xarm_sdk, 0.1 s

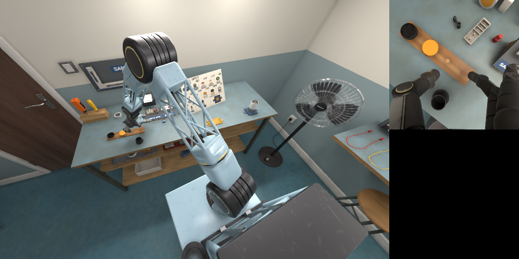R 775 313 80, 36 20 -91, 43 -90 -3, 66, tips 0 -46 176, 30 119 162, 0 43 178, -30 123 158. Base. Camera 8 171 857, 55 -27 -79, -43 -90 0
arm.set_servo_cartesian([774.7, 312.5, 80.0, -177.9, -24.3, 24.4])
arm.set_gripper_position(368)
arm.move_thumb(0.0, -45.9, 176.1)
arm.move_index(30.3, 118.8, 162.1)
arm.move_middle(0.0, 43.3, 178.1)
arm.move_ring(-30.3, 123.4, 158.2)
base.move(0.0, 0.0, 0.0)

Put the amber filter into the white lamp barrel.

arm.set_servo_cartesian([785.9, 367.5, 73.8, -179.3, -25.9, 26.9])
arm.move_thumb(0.0, -45.9, 176.2)
arm.move_index(30.3, 124.3, 156.6)
arm.move_middle(0.0, 43.5, 178.1)
arm.move_ring(-30.3, 125.1, 156.6)
